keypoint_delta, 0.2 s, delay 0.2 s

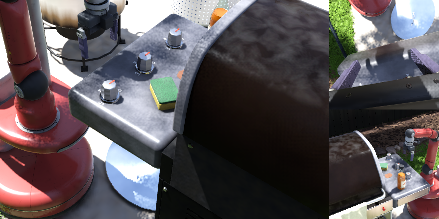R -134 821 1046, 2 100 -3, 62 1 79, 110. Camera 1734, 5 72 69, 100 -7 0

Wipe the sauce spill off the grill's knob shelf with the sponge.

R544462478499491485537498449
